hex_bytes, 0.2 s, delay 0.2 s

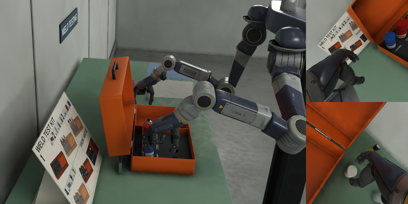R 3 778 1778, 0 100 0, -100 0 0, 60, tips 15 10 124, 24 84 125, 6 85 125, -10 40 66, -22 39 59. L 72 635 1095, 0 100 0, 97 0 -25, 60, tips 15 -9 125, 24 -84 126, 6 -85 126, -10 -40 66, -22 -39 59. Base. Camera 837, 3 40 92, 100 -7 0

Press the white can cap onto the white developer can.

8027F688E80080080065A80078480D80084580080083B80D7FE80081D8018008218008008008008008005F0800800800800800800800800800800800800800800800800800800
